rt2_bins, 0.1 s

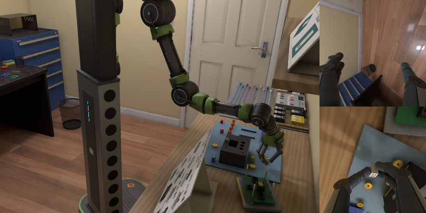R 316 -737 902, 4 0 -100, -86 51 -3, 9, tips 0 -13 145, 12 14 147, -12 14 146. L 217 647 822, 54 41 -74, -62 -40 -67, 126, tips 0 75 145, 12 -74 147, -12 -74 147. Base. Camera -723 -1295 1620, 56 72 -41, 80 -60 3

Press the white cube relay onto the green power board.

0 129 129 128 136 116 126 255 128 127 128 128 128 128 128 128 128 128 128 128 128 128 128 0 128 128 128 128 128 128 128 128 128 128 128 128
